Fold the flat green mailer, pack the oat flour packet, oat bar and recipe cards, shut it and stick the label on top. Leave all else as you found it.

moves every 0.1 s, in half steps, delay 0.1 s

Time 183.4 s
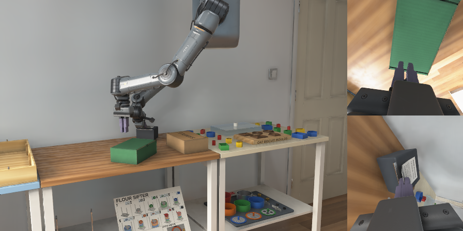C509 R450603793516557581511418556000e500515779 L434588688500600500593500464010e496515641

R502480508
R503456516
R503432511
R500418500
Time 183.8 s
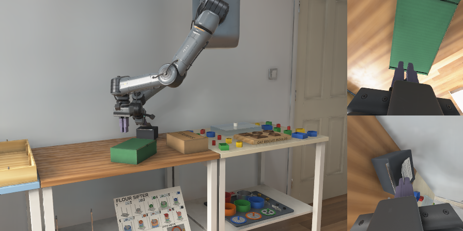C509 R451594795516557580511418556000e506517785 L434588688500600500593500464010e496515641

R499430475502490499500
R498448451504482501500e529506520
R500470423505470503500e512496528
R502490401505458503500e492494507
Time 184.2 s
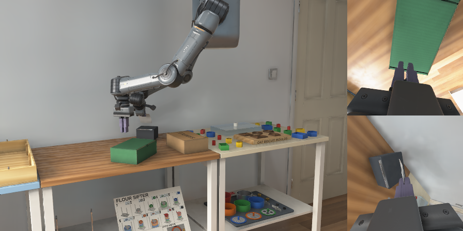C509 R450582784504556583504417556000e513519789 L434588688500600500593500464010e496515641

R499502385505454503500e476496484
R497504380505452503500
R498504384507452502500
R498504384507452502500
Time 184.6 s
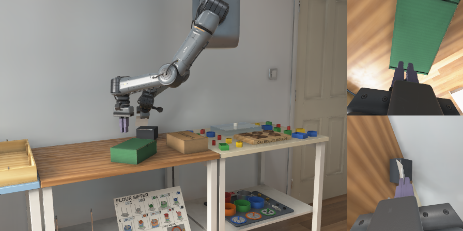C509 R450582759472552581486414550000e507518783 L434588688500600500593500464010e496515641

R498504384505452503500
R498502384505452503500
R499502385505454503500
R498504384505456503500
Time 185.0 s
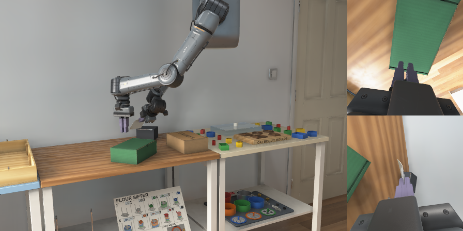C509 R450583733443547567472412538000e498516771 L434588688500600500593500464010e496515641

R498504384505456503500
R498504384505454503500
R498502384504454501500
R498502384504454501500
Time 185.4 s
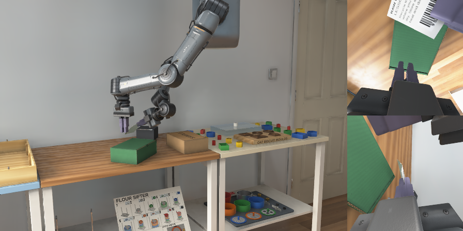C509 R450584707422543546463410523000e491511753 L434588688500600500593500464010e496515641

R497502415502466501500
R498500465
R499500496500498500500
hold
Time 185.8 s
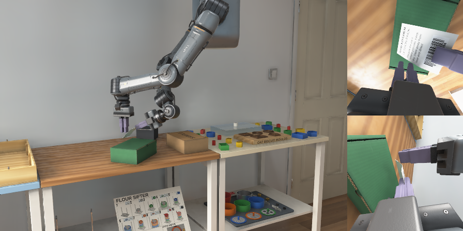C509 R449584696416542534461409516000e489508745 L434588688500600500593500464010e496515641

R502500499
hold
hold
hold
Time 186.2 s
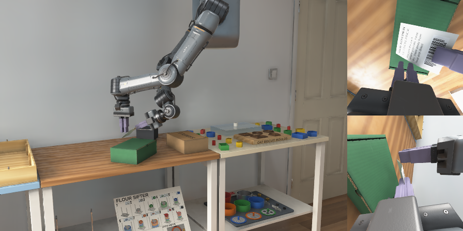C509 R449584696416542534461409516000e489508745 L434588688500600500593500464010e496515641

Re495498506
hold
Re491496513
hold
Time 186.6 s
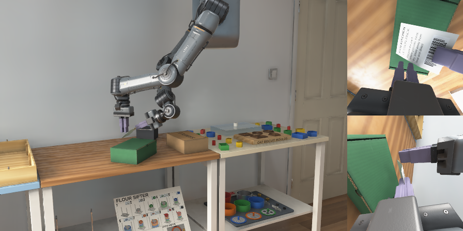C509 R449584696416542534461409516000e488507747 L434588688500600500593500464010e496515641

R498516501
R498548499
R501560498e520508469
R507546496e520510477
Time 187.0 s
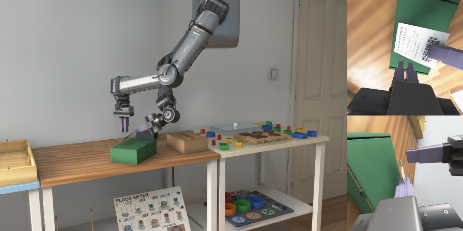C509 R449593696416542534461409516000e490508742 L434588688500600500593500464010e496515641

R511532497e519510480
R513528494
R513528496 L502508508
R510522497 L509524522
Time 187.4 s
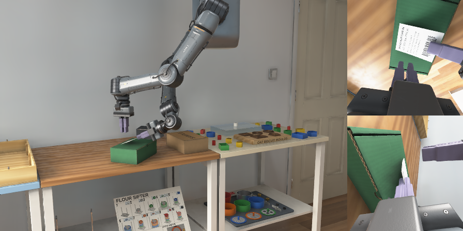C509 R452599695416542534461409516000e495510738 L434589689500600500593500465010e496515641

R506516498 L515534535
R504516499 L516538539
R504512499 L516544539
L515558535
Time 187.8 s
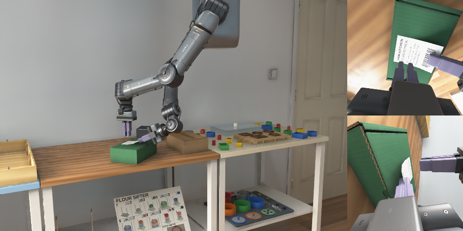C509 R453602694416542534461409516000e498511735 L438598697501600500593499464010e495514645

L512556526
L505534511
L500516500
L501512498
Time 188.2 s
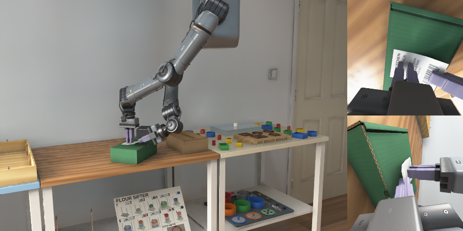C509 R453602694416542534461409516000e498511735 L439606700501600500593499464011e495513648

hold
L501510498
hold
hold
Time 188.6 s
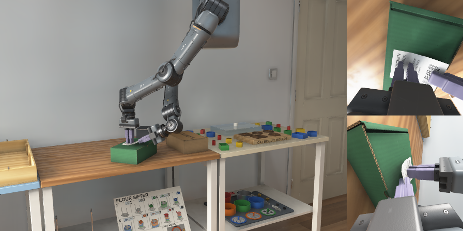C509 R453602694416542534461409516000e498512735 L439606700501600500593499464011e494513648

R504496499500500500514
R506494498
R506494498
R509496495
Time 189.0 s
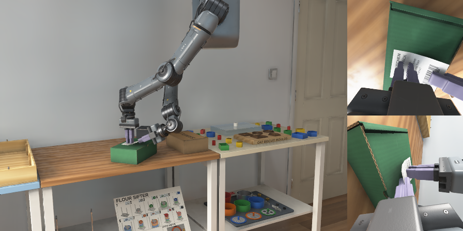C509 R452602695416543534461410516003e497511736 L439606700501600500593499464011e494513648

R524492491
R539490484
R540488486
R543484489500498500500 L503504497
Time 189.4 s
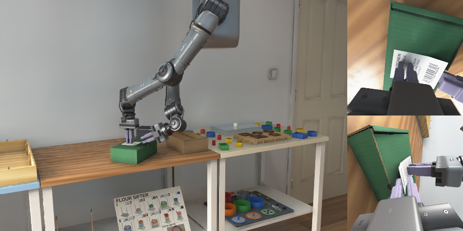C509 R460599691416543533460410516015e498512736 L439606700500600500593500464010e495513648

R553470503497492490500 L511484495
R563456514494486481540 L522462491
R565444522493484477540e472498594 L539466484
R570440525492484475540 L561488473
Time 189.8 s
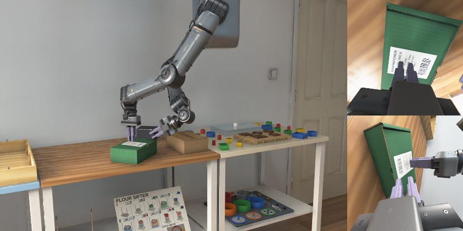C509 R473591694419554524448416515015e493512751 L444601698500600500593500464010e500517643

R573440528494482475540 L557514474
R570442531494482475540 L533530486
R542460523497490484540 L511528497
R516486510498496494536 L503518497
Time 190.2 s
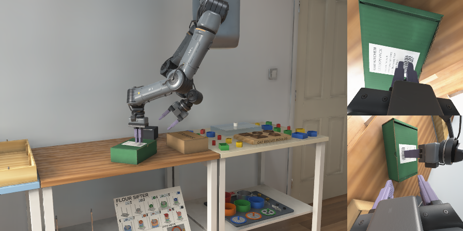C509 R486579700428568513433427512073e493513769 L452605695500600500593500464010e506521638

L501510496
L498506501
L501504502
hold
hold
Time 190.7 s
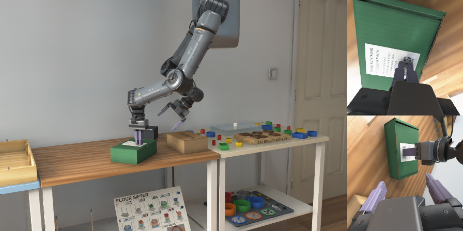C509 R487579700428568512433427512094e493512769 L452607694500600500593500464010e505521638

Le509504503
Le528512508
Le539518513
L501504502500500500500e542518514
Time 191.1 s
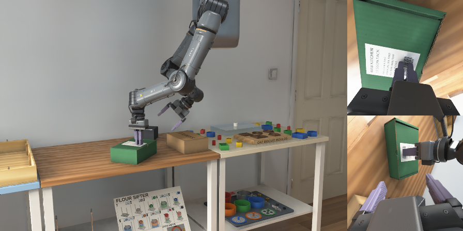C509 R487579700428568512433427512094e493512769 L452607694500600500593500464010e510523639

Le540516515
Le538512514
Le534510515
Le532508515
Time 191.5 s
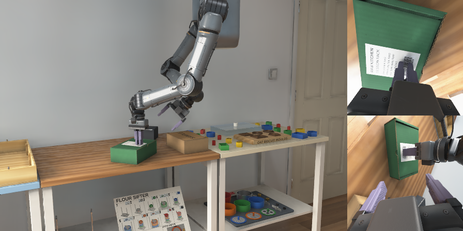C509 R487579700428568512433427512094e493512769 L452607694500600500593500464010e518526643

L502502501500500500540e528508517
L502476499500500500540e528506510
L501438498502500499540
L492422480500500500540
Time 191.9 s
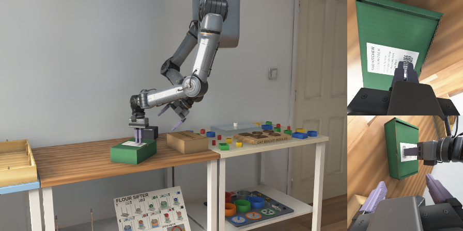C509 R487579700428568512433427512094e493512769 L452600694500600500593500464021e525527645

L482430455500500500540
L476436440499500498540
L475438437499500498540
L473438439500500500530
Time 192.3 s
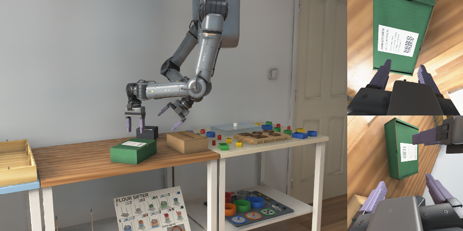C509 R487579700428568512433427512094e493512769 L447583681500600501593500464086e528528646

L476440440
L483456457
L492482481
hold
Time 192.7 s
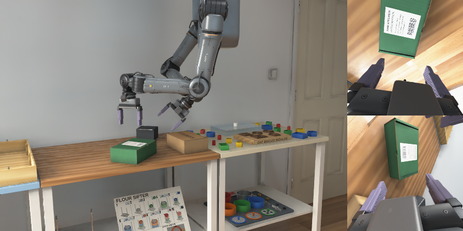C509 R487579700428568512433427512094e493512769 L444576674500600501593500464094e529528648

hold
hold
hold
hold
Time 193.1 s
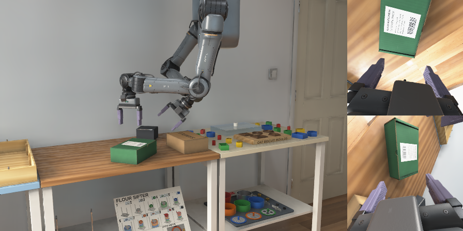C509 R487579700428568512433427512094e493512769 L444576674500600500593500464094e528528648

hold
hold
hold
hold
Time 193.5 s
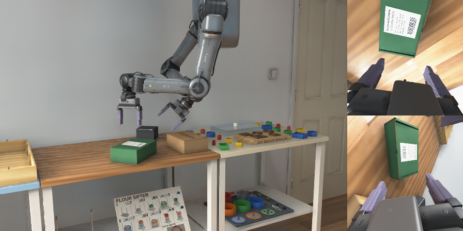C509 R487579700428568512433427512094e493512769 L444576674500600500593500464094e528528648

done
